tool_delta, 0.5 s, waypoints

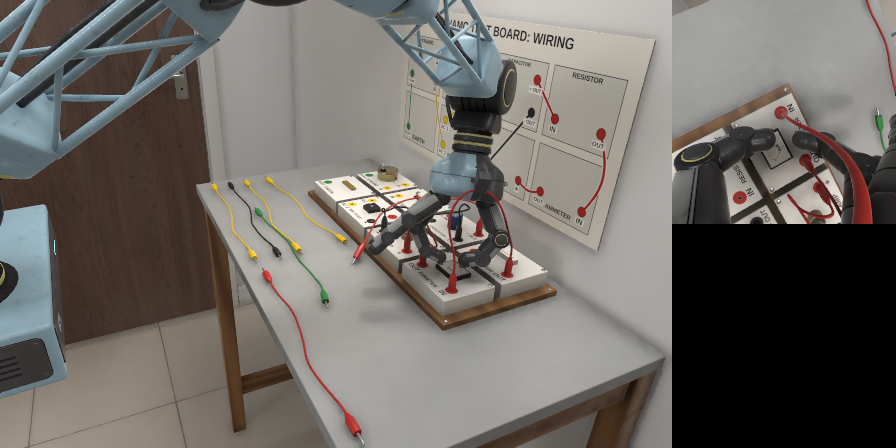R 187 427 698, -13 94 -31, -99 -11 9, 18, tips 0 -22 158, 30 125 157, 0 19 160, -30 122 159. Camera 503, 0 46 89, 100 0 0

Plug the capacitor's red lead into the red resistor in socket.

R501519402501500500499t500500500i500500500m500500500r500503497
